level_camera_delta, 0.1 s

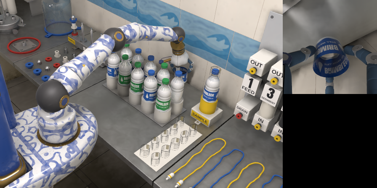R 235 926 1348, 20 96 20, 24 -24 94, 65, tips 0 -40 146, 35 20 147, -36 20 146. Base. Camera 1027, 2 62 78, 100 -4 0

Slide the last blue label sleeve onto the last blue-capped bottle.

R497451488497486501485t500501500i497498499m503499499 B500500500
